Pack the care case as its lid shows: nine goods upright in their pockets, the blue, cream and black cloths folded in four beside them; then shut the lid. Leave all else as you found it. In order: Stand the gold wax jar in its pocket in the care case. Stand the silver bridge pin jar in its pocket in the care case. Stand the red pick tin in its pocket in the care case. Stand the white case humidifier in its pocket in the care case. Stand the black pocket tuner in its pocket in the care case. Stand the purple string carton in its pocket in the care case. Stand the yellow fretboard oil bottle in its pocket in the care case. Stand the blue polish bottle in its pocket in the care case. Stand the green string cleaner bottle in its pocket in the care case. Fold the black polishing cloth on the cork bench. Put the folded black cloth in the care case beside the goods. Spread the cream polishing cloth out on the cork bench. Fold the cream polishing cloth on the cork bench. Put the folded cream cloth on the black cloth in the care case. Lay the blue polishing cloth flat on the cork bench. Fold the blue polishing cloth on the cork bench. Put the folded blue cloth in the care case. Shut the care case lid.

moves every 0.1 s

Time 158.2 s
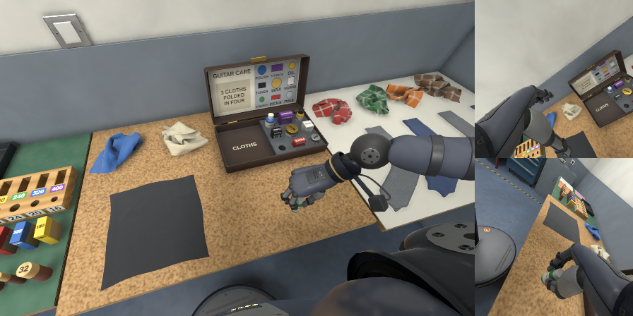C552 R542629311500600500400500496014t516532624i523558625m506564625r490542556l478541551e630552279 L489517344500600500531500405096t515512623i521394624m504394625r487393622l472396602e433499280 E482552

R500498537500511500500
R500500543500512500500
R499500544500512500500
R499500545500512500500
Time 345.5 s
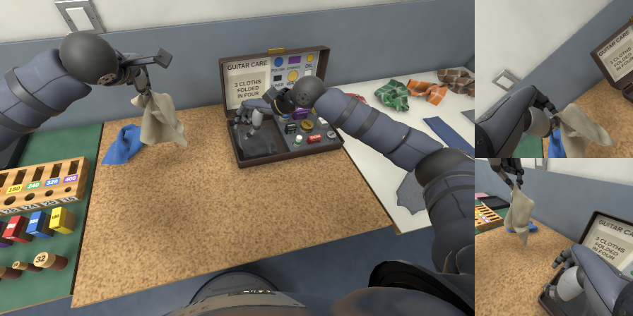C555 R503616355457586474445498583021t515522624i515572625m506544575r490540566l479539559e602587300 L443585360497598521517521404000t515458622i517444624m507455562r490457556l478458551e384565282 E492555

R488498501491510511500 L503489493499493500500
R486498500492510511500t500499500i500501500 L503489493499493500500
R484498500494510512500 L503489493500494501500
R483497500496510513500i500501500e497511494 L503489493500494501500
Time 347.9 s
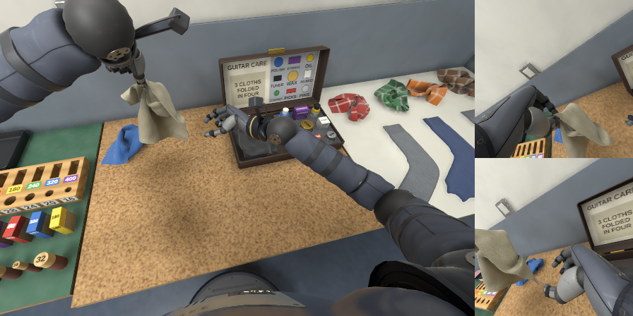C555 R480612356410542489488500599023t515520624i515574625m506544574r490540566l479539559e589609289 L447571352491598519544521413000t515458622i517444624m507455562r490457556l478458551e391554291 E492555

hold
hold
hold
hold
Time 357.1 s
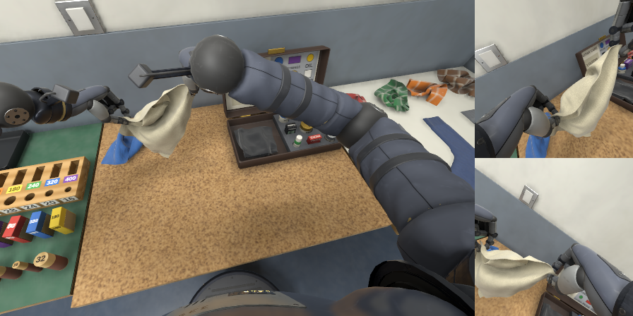C555 R475576351482594530473466590000t516540623i517554624m507545563r490543556l478542551e562576321 L428596347535593514495517402000t515458622i517445624m507455562r490457556l478458551e366565249 E492555

hold
R499495500 L504503500499499497500
R497489499502500499500 L508507501498499493500
R495481498504501498500 L512512502497499489500
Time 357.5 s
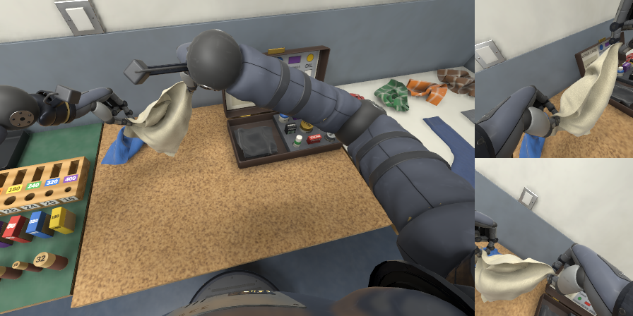C555 R474573351483593532473464589000t516540623i517554624m507545563r490543556l478542551e561575321 L431598347541590513497516401000t515458622i517445624m507455562r490457556l478458551e366565249 E492555

R494477497504501498500e488481506 L515515502497498486500
R494475497505501498500e491473507 L517517501496498485500e503508503
R494476498505502498500e494468507 L517516501496498485500
R496480498504502498500e494471505 L514513501497498487500
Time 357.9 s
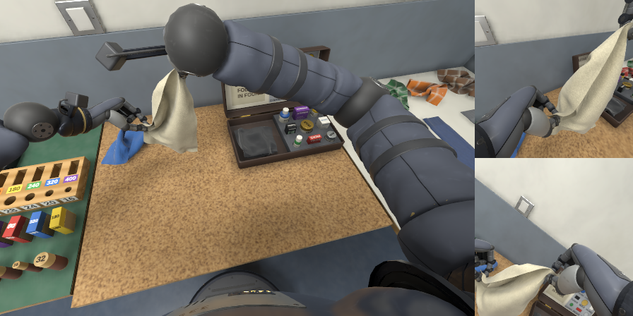C555 R471563351486591539474459587000t516540623i517554624m507545563r490543556l478542551e558565324 L438604348559580510502510401000t515458622i517445624m507455562r490457556l478458551e367569250 E492555

R497485498502501498500e495480503 L510510501498499491500
R498492499e497490501 L505505501499500495500
Re501496501
Li505527486
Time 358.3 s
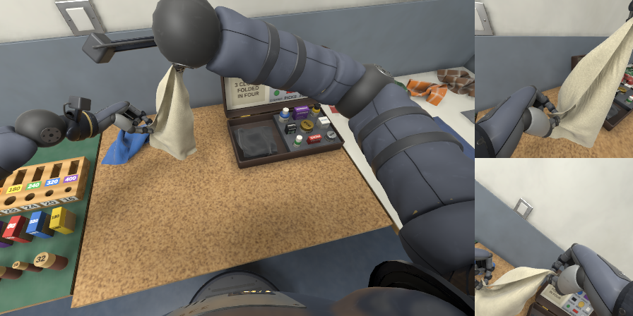C555 R471560350488591540473458587000t516540623i517554624m507545563r490543556l478542551e556558325 L441606348564576509503509400000t515458622i517445624m507455562r490457556l478458551e368571251 E492555

R501499500
Lt504473487
hold
Lt504476488i505525487m500500501l500500501
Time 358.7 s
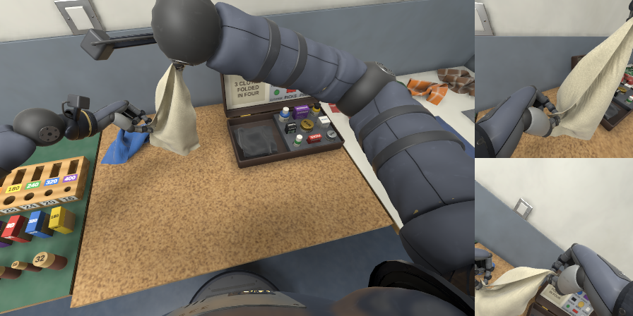C555 R471559350488591540473458587000t516540623i517554624m507545563r490543556l478542551e556558325 L440605348564576509503509400000t515458623i517445624m507455562r490457556l478458551e368571251 E492555

Lt502489495i502513494m500500504r500501502l500500503
Lt501504501i500499500m500501509r500502507l501502507
Lt500509502i499494501m500501506r500502505l500501505
Lt501510502i499493502r500501503
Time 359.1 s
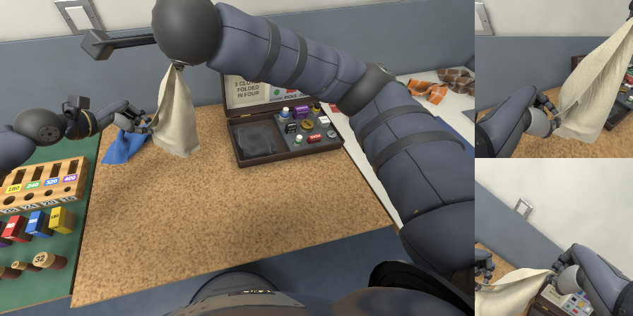C555 R471559350488591540473458587000t516540623i517554624m507545563r490543556l478542551e556558325 L440605348564576509503509400000t515464624i516441625m507456570r490459562l478460557e368571251 E492555

Lt500507501m500500502r500500502l500500502
Lt500509500i499492500
L500500499m500500502r500500502
L497500499t500506500i500494500m500500502r500500502
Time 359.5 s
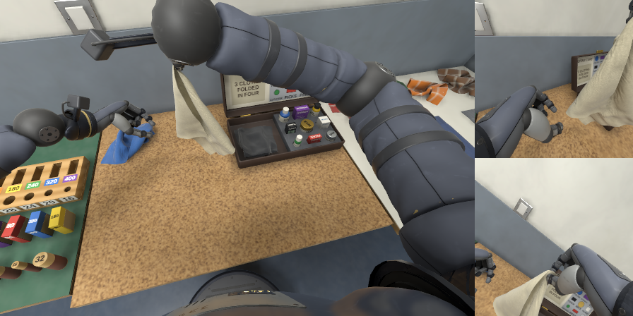C555 R471559350488591540473458587000t516540623i517554624m507545563r490543556l478542551e556558325 L440605348564576509503509400014t515473624i515433625m507456572r490459564l478460558e368571251 E492555

L493500499t500508500i500492500m499500502r500500502l500501501
L489500498500500498500t500507500i500493500r500500502
R500500500 L485501496499499494500t500507500i500493500m500500501
L482502496498497492500
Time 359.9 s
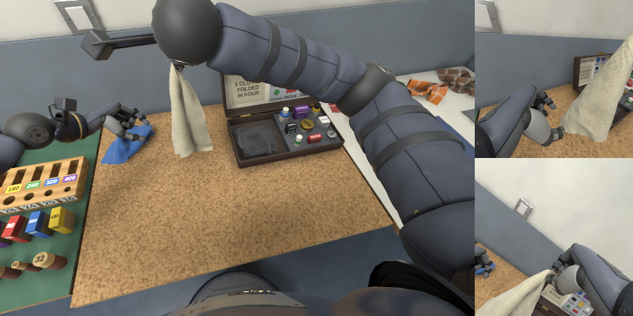C555 R471559350488591540473458587000t516540623i517554624m507545563r490543556l478542551e556558325 L435606347568573509505507400026t515481624i515425625m506456574r490460566l478461559e367570247 E492555

L481502495497496491500l501500500
L482503494496496491500
L485503494496496493500
L490501496497497495500
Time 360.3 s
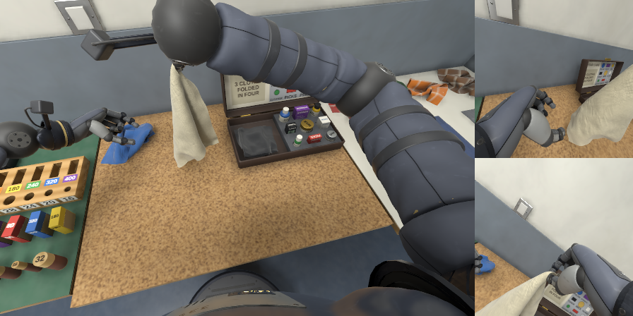C555 R471559350488591540473458587000t516540623i517554624m507545563r490543556l478542551e556558325 L428607344575565510511501401028t515482624i515424625m506456574r490459566l479461559e365569242 E492555

L496501498
hold
hold
hold
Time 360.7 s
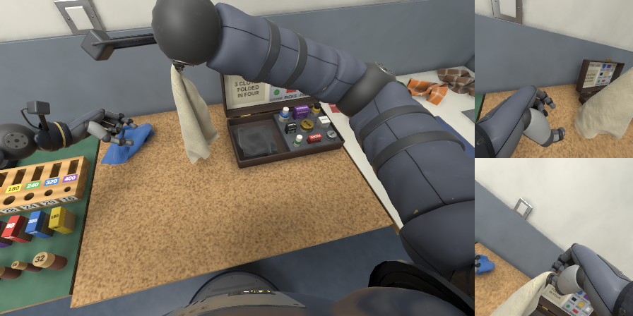C555 R471559350488591540473458587000t516540623i517554624m507545563r490543556l478542551e556558325 L428607344576564509512500401028t515483624i515424625m506456574r490459566l479461559e365569241 E492555

hold
hold
hold
hold
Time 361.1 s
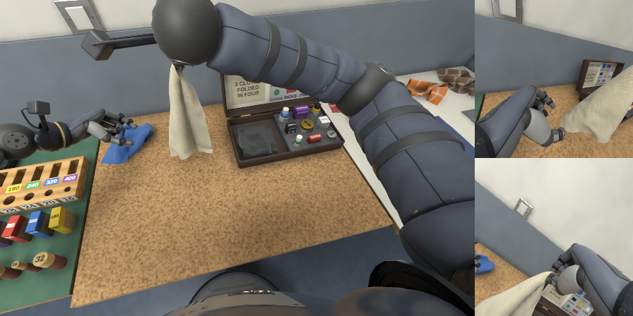C555 R471559350488591540473458587000t516540623i517554624m507545563r490543556l478542551e556558325 L428607344576564509512500401028t515483624i515424625m506456574r490459566l479461559e365569241 E492555

hold
hold
hold
hold
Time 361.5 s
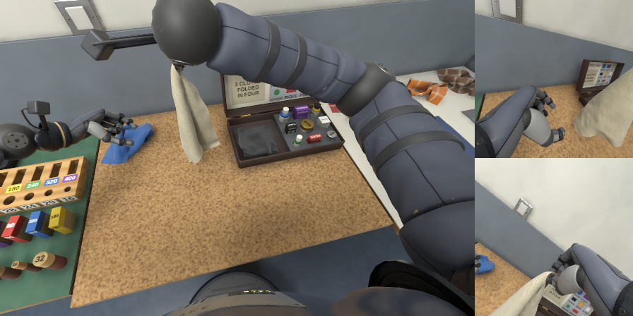C555 R471559350488591540473458587000t516540623i517554624m507545563r490543556l478542551e556558325 L428607344576564509512500401028t515483624i515424625m506456574r490459566l479461559e365569241 E492555

hold
hold
hold
hold
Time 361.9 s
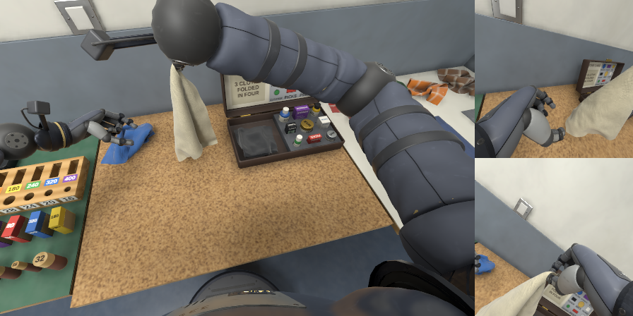C555 R471559350488591540473458587000t516540623i517554624m507545563r490543556l478542551e556558325 L428607344576564509512500401028t515483624i515424625m506456574r490459566l479461559e365569241 E492555

hold
hold
hold
hold
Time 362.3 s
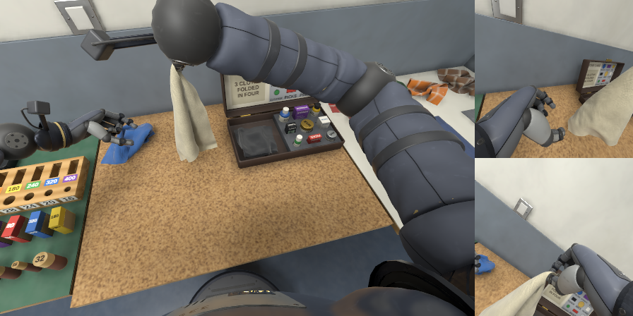C555 R471559350488591540473458587000t516540623i517554624m507545563r490543556l478542551e556558325 L428607344576564509512500401028t515483624i515424625m506456574r490459566l479461559e365569241 E492555

hold
hold
hold
hold
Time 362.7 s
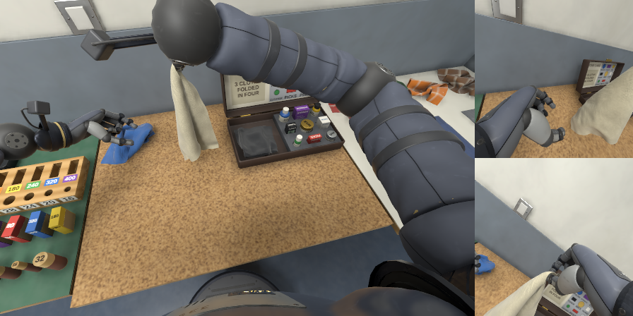C555 R471559350488591540473458587000t516540623i517554624m507545563r490543556l478542551e556558325 L428607344576564509512500401028t515483624i515424625m506456574r490459566l479461559e365569241 E492555

hold
hold
hold
hold
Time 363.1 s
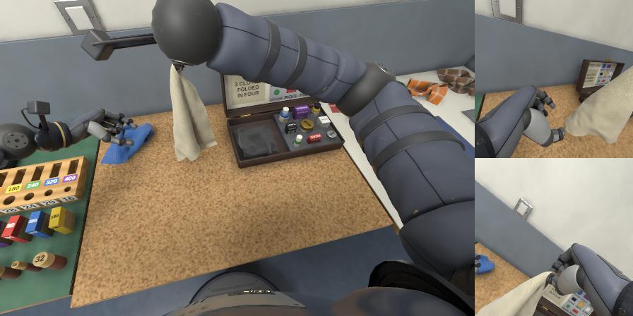C555 R471559350488591540473458587000t516540623i517554624m507545563r490543556l478542551e556558325 L428607344576564509512500401028t515483624i515424625m506456574r490459566l479461559e365569241 E492555

hold
hold
hold
hold
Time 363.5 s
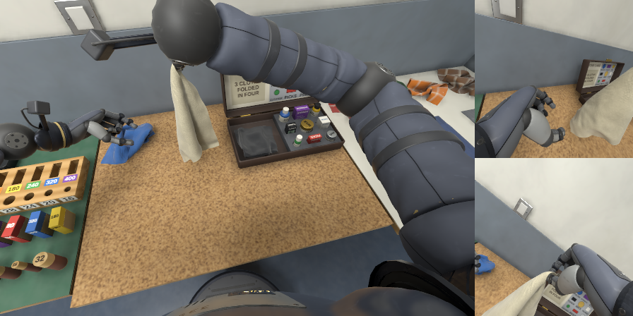C555 R471559350488591540473458587000t516540623i517554624m507545563r490543556l478542551e556558325 L428607344576564509512500401028t515483624i515424625m506456574r490459566l479461559e365569241 E492555

hold
hold
hold
hold
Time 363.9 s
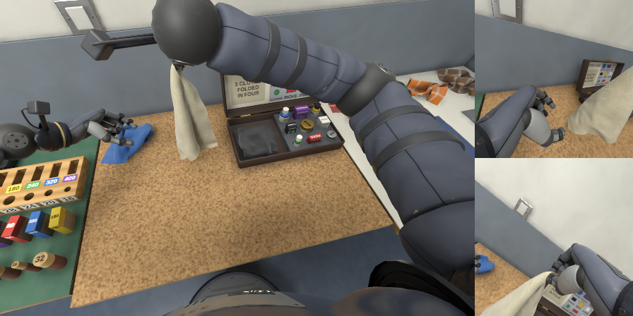C555 R471559350488591540473458587000t516540623i517554624m507545563r490543556l478542551e556558325 L428607344576564509512500401028t515483624i515424625m506456574r490459566l479461559e365569241 E492555

hold
hold
hold
hold
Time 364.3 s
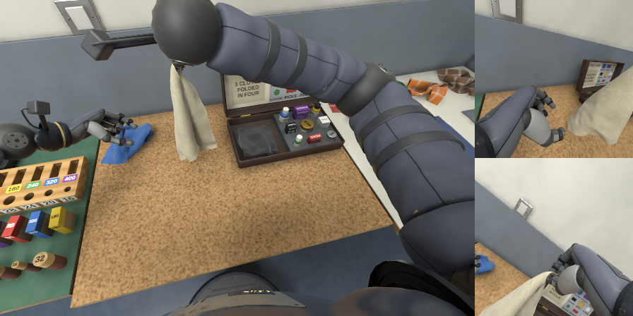C555 R471559350488591540473458587000t516540623i517554624m507545563r490543556l478542551e556558325 L428607344576564509512500401028t515483624i515424625m506456574r490459566l479461559e365569241 E492555

hold
hold
hold
R501500499500496500500 L501500501500501500500
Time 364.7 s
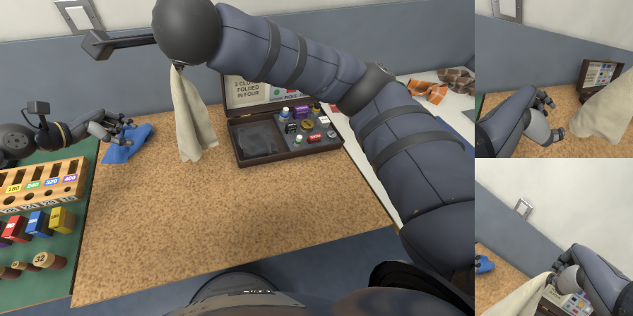C555 R471559350488591540473458587000t516540623i517554624m507545563r490543556l478542551e556558325 L428607344576564509512500401028t515483624i515424625m506456574r490459566l479461559e365569241 E492555

R502500497500492499500 L502500503500502500500
R504500496499488498500 L504500505500504500500
R504500496498485498500 L505499505500506500500
R505500496498483498500 L505499506500506500500
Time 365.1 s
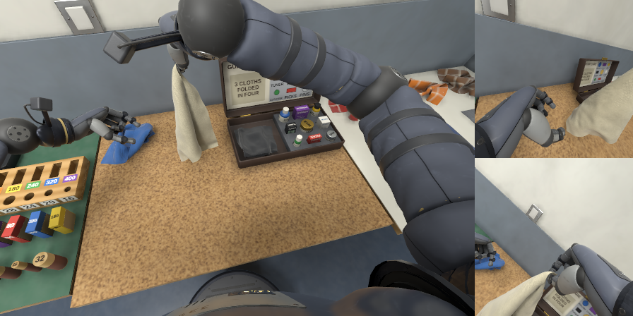C555 R472560349483592535456461581000t516540623i517554624m507545563r490543556l478542551e562560324 L429607346577564504505500400028t515483624i515424625m506456574r490459566l479461559e366571244 E492555

R504500495498482498500 L505500506500506500500e504502512
R504500494497482497500 L505500505500507500500e505504512
R504500495497482497500 L505500505500507500500
R504501495498482497500 L505500505500506500500
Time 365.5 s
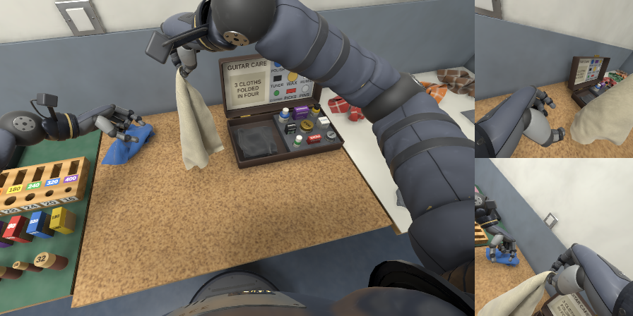C555 R473561346479594527434466567000t516541623i517554624m507545563r490543556l478542551e570562323 L432608348577564496495500400028t515483624i515424625m506456574r490459566l479461559e368574249 E492555

R504501495498483498500 L505499506500506500500
R504500495497483498500 L504500506500506500500
R504500495497483497500 L504500506500506500500
R503500495498482497500 L505500506500506500500
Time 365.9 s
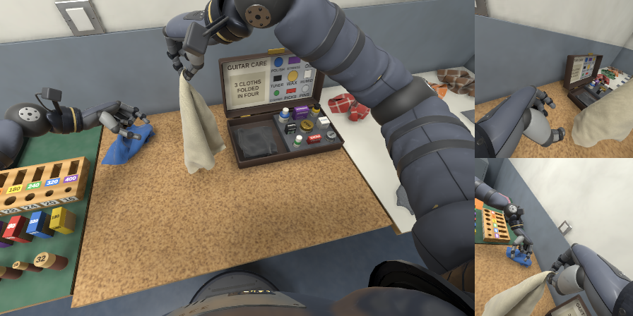C555 R475561344477596518418471549000t516541623i517554624m507545563r490543556l478542551e575563322 L433608350576564490486500401028t515483624i515424625m506456574r490459566l479461559e371577254 E492555

R503500495498482498500 L505500505500506500500
R504500496498483498500 L505500505500506501500
R504500495498483498500 L505499506500506501500
R503500495498482497500 L505499506500506500500
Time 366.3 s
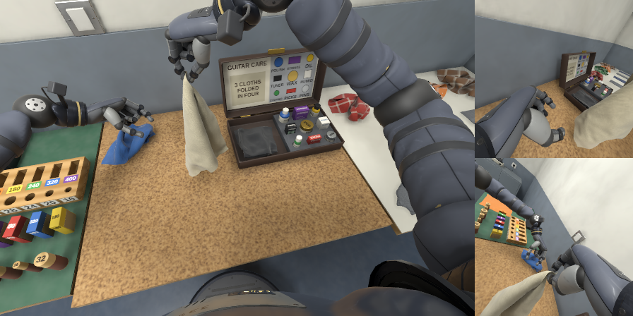C555 R476561341476597510407475527000t515541623i517553624m507545563r490543556l478542551e577564321 L435607352574565483478500403028t515483624i515424625m506456574r490459566l479461559e373578259 E492555

R503500495497482497500 L505500506500506500500
R502500495498483497500i505472484 L505500505500506500500
R502501495498483497500 L506500505500507500500
R503501496499482498500 L509500504500506500500
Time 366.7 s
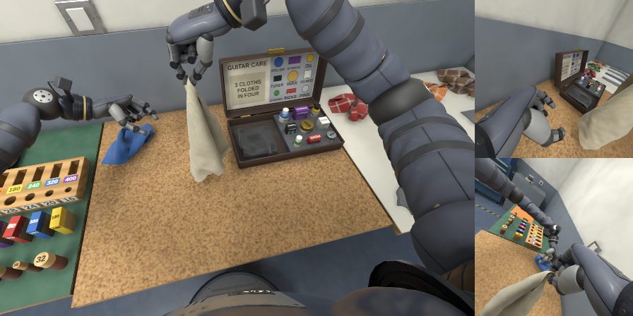C555 R478561339479598501402479503000t515541623i517553624m507545563r490543556l478542551e574564322 L438608354573564476468500405028t515483624i515424625m506456574r490459566l479461559e377580265 E492555

R502500496500482498500 L511500503500505500500
R502500496501482498500 L512500502500505500500
R502500496501483498500 L512500502500506500500
R501500497501483498500 L513501502500506500500
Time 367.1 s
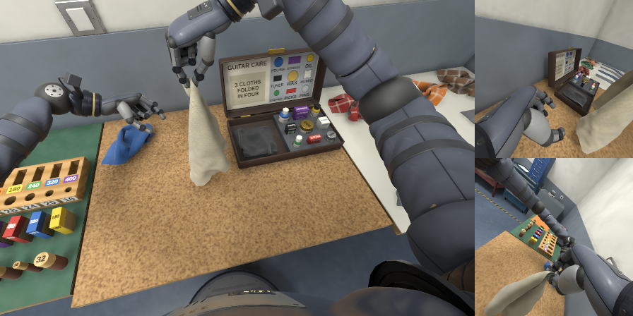C555 R478562337482598497404482477000t515541623i517553624m507545563r490543556l478542551e570563323 L443608355570564470461500408028t515483624i515424625m506456574r490459566l479461559e380581270 E492555

R501500497501482498500 L513501502500505500500
R502500496501482498500 L512501502500505500500
R502500496501483498500 L512500502500506500500i500501500
R501500496501483498500 L512500502500506500500
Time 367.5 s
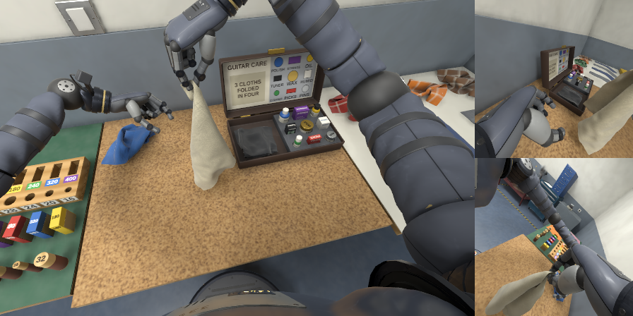C555 R479562336486599494413485453000t514541623i517552624m507545563r490543556l478542551e564562324 L448608356568564464453500412028t515483624i515424625m506456574r490459566l479461559e384582275 E492555

R501500496501482498500 L513501502500505500500
R502501496501482498500e487491502 L513501502500505500500e508498511
R501500496501482498500e491488501 L512501503500505500500t500499500i500501500
R502500496501483498500e491484502 L512500503500505500500
